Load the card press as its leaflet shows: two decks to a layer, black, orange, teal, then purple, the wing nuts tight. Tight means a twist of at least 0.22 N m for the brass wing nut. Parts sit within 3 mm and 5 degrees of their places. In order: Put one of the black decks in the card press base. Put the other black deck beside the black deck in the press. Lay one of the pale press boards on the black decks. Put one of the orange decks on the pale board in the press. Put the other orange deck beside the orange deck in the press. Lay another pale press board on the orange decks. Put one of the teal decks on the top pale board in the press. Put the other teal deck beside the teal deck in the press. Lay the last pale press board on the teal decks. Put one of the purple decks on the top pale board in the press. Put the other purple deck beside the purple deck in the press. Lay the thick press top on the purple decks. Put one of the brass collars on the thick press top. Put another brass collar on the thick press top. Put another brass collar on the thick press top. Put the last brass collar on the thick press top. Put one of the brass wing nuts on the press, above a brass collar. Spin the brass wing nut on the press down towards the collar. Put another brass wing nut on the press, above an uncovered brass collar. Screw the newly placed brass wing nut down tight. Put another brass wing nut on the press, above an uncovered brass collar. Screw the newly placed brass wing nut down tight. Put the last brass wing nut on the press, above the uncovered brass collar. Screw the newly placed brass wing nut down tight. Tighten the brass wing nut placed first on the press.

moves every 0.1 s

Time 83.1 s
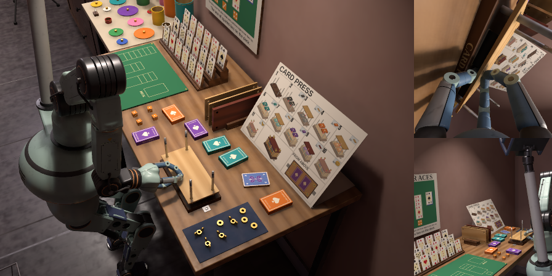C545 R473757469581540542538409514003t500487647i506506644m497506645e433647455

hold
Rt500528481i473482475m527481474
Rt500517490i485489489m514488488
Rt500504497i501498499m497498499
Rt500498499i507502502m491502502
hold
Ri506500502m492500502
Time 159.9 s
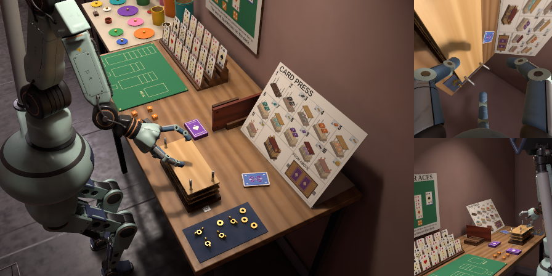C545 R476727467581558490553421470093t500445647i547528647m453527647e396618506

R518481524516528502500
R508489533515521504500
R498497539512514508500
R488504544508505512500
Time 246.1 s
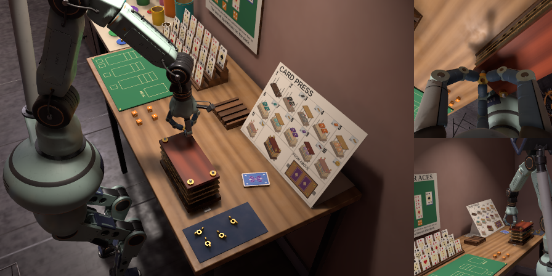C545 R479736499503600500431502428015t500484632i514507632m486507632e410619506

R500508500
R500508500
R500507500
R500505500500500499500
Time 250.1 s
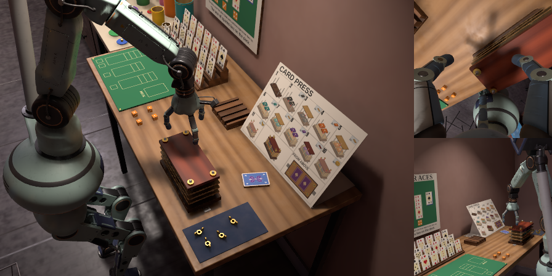C545 R483728493503600501439503421112t500435647i555532647m445531647e409619505

R528501457500480501500t500506500i490494500m510494500
R530503455500480500500t500507500i491495500m510494500
R532503455499479500500t500508500i490494500m510494500
R534502456499479500500t500508500i490494500m510494500
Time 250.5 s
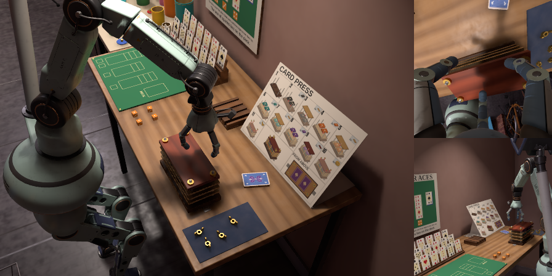C545 R496729474501600502466502406088t500443647i544525647m457524647e423625498

R534502457499479500500t500508500i490494500m511494500
R533503457499479500500t500508500i489494500m511494500
R528507456499479500500t500510500i489494500m511494500
R522513454499480499500t500512500i489494500m511494500
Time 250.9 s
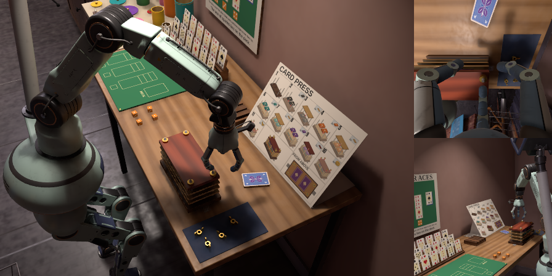C545 R510731455500600501497501400061t500454647i531518647m470517647e437635487

R516518452499481499500t500512500i489494500m511494500
R512522452499482499500t500512500i495497500m505497500
R508525458499486500500t500513500i495497500m504497500
R506528467499491500500t500512500
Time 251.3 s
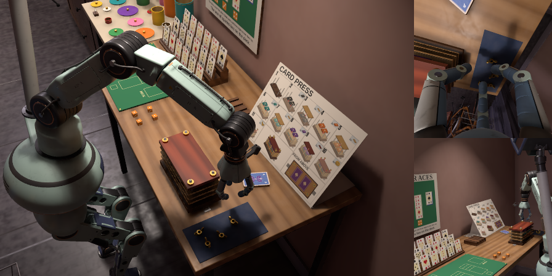C545 R516740435499600501523501403037t500470647i522513647m479512647e446647475

R504526479499495499500t500506498i488493496m511494496
R502520490t500504500i499499500m501500500
R501514497i501501500
R500511499i504502501
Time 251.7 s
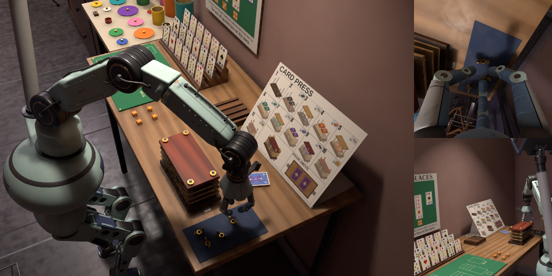C545 R517749429500600500528500404025t500477647i517510646m483510646e449653471

R500511500
R500513500
R500514501
R500512500
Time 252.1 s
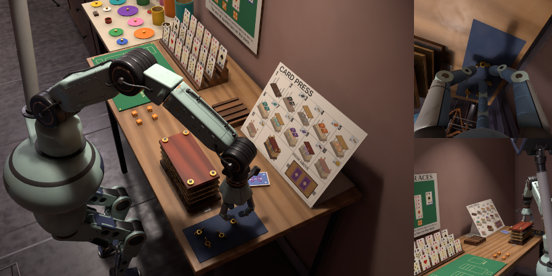C545 R517754429500600500527500404028t500478647i519511646m481511647e450655470

R500508500
hold
hold
hold
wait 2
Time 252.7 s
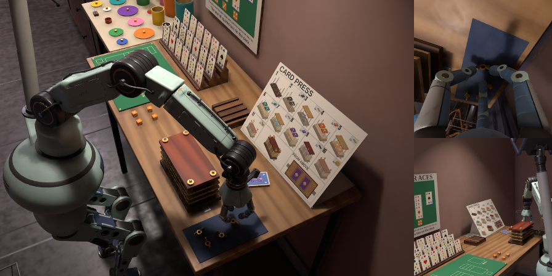C545 R517756429500600500527500404028t500478647i519511646m481511647e451656470

R500503500
R500506501
R501512501
R501516501
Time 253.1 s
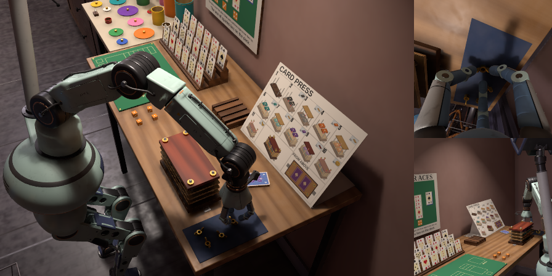C545 R517760429500600500527500404028t500478647i519511646m481511647e452657470

R500516501
R500514500
R500509500
R500506500
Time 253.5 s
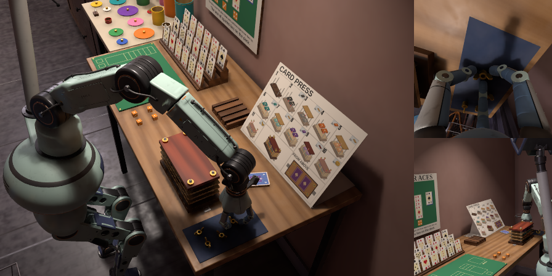C545 R517765429500600500527500404028t500478647i519511646m481511647e453660469

hold
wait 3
Rt500506500i496498500m504497500
hold
Rt500506500i496498500m505497500
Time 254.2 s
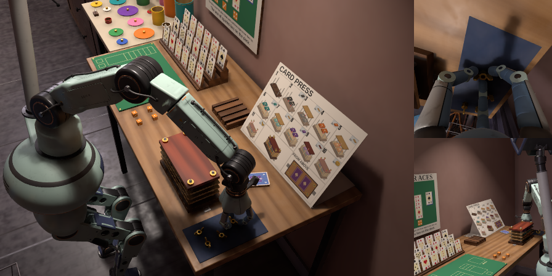C545 R517765429500600500527500404021t500482647i516510647m483509647e453660469

Rt500506500i496497500m505497500
Rt500506500i496497500m505497500
Rt500504500i495497500m501500500
Rt500500499i495498500
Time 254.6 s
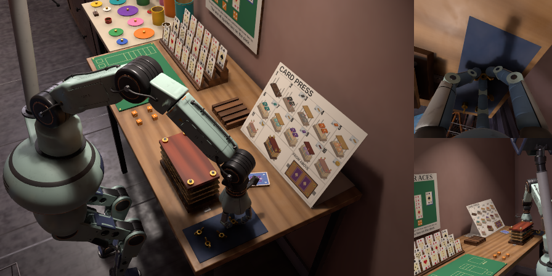C545 R517765429500600500527500404013t500487648i513507647m486508648e453660469

Rt500504498i496499498m505497498
Rt500508497i493497496m510494496
Rt500511496i490495494m514492493
R500500500t500510495i489494493m514492492
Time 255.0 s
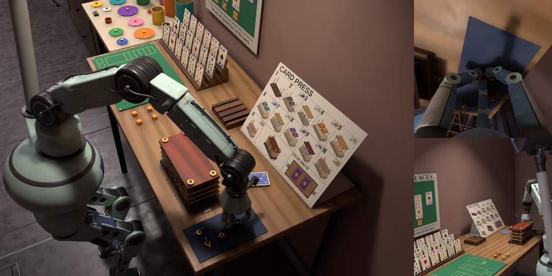C545 R517765429500600500527500404011t500489647i512507647m487508647e453660469

R500498500i488493493m513492493
R500494500
R500491500t500508496i489494494
R500488500
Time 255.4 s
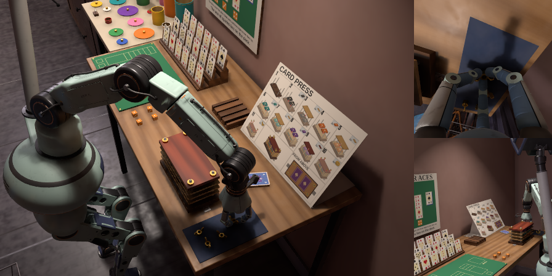C545 R517763429500600500527500404010t500489647i512507647m487507647e453659470

R500485500
R500477500500498500500
R500466500500496500500
R499456502500495500500
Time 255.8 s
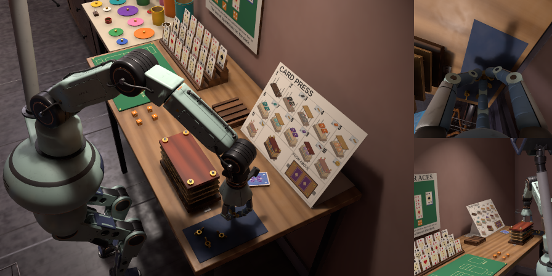C545 R517753429500600500530500405010t500489647i512507647m487507647e450654471

R498452504500494500500
R494457511500493501500
R489467522500493501500
R484477534501493500500
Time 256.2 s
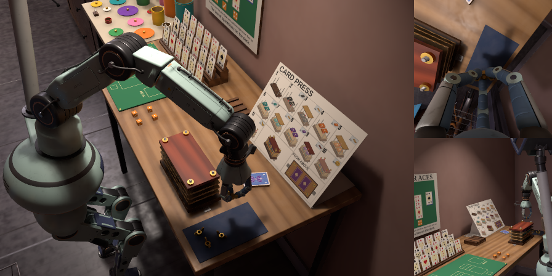C545 R515735434500600499539499408010t500489647i512507647m487507647e444644476

R480485544501493500500
R477490548500493501500
R476492549500493501500i488494493
R476492548501493501500
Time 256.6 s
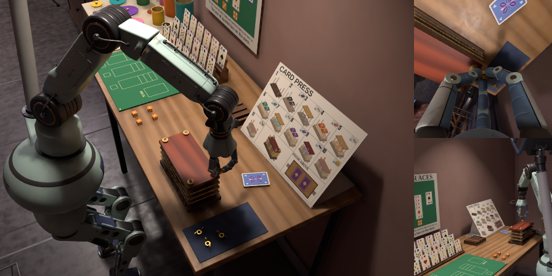C545 R505730454500600499549499413010t500489647i512507646m487507647e433632489

R476492549501493501500
R476492549500493501500
R476492548500493500500
R475493548501493500500
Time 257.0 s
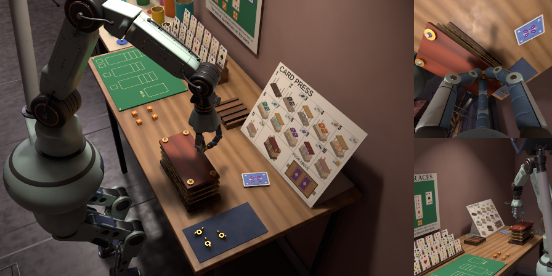C545 R494726475501600499558499419010t500489647i512506646m487507647e420623499

R474494548501494501500
R474495545501495501500
R477499538501497501500
R483502528
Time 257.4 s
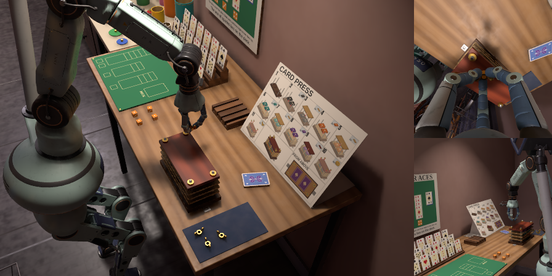C545 R483725494500600499564499423010t500489647i512506646m487507647e408618505

R490504517
R495503508
R498502502500499500500
hold
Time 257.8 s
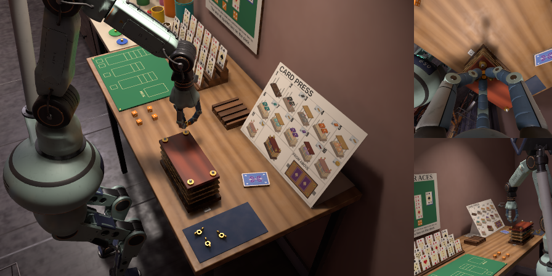C545 R480726499500600500565500424010t500489647i512506646m487507647e406618506

R500500500501500500500
hold
hold
R500503500i488495494m513493493
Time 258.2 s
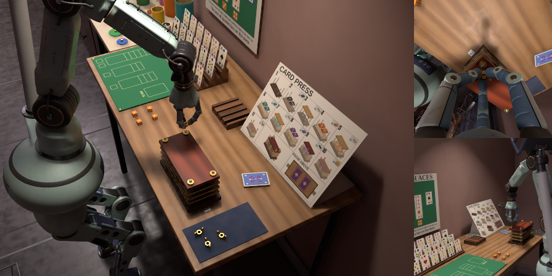C545 R480726499500600500565500424010t500489647i512506646m487507647e406618506

R500506501499500501500
R500510501
R499512501499500501500
R499512501
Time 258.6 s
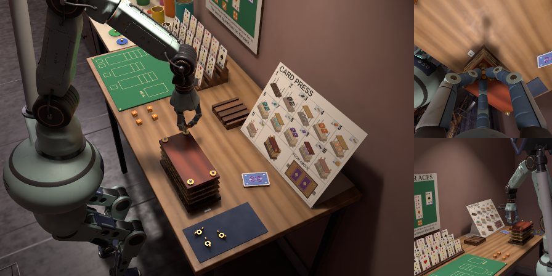C545 R479730499499600499565500424010t500489647i512507646m487507647e409618506

R499510501
R500508500
R500506500
R500504500
